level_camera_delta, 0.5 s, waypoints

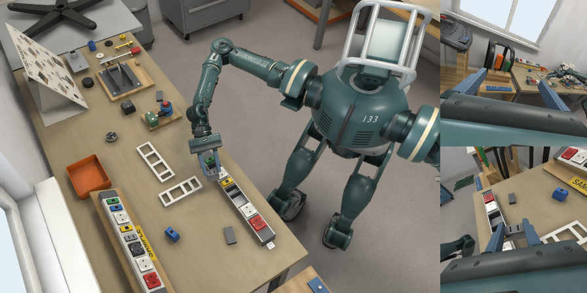R -49 1021 700, 24 54 -81, -96 0 -29, 38. L 631 856 349, -98 7 -20, -21 -15 97, 110. Base. Camera 1893, -2 78 62, 100 2 0

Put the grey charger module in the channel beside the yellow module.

R567514473500471500493 L500500500 B500500500
